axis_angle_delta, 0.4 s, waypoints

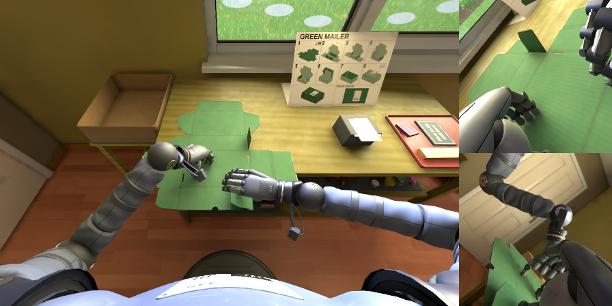R 362 -13 51, 34 62 -71, -1 76 66, 50, tips 16 14 125, 21 79 125, 4 79 125, -12 80 122, -27 82 109. L 459 96 17, 0 0 -100, -84 55 0, 53, tips 15 -11 124, 21 -81 125, 4 -79 125, -12 -80 122, -28 -82 109. Base. Head 0 54. Camera 121 0 586, 58 0 -81, 0 -100 0

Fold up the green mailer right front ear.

right position: 0.4 -3.4 2.5; rotation: 0.80 -0.07 -0.59 2.4; gripper: 5.3; thumb: -0.1 -0.2 0.0; ring: 0.0 0.0 0.0; little: 0.0 0.0 0.0
left position: -0.1 0.2 -1.1; rotation: 0.58 0.81 0.06 1.1; gripper: 4.1; thumb: 0.1 -0.3 0.0; index: 0.0 0.2 0.1; middle: 0.0 -0.1 0.0; ring: 0.0 0.0 0.0; little: 0.0 0.0 0.0
base: 0.0 0.0 0.0
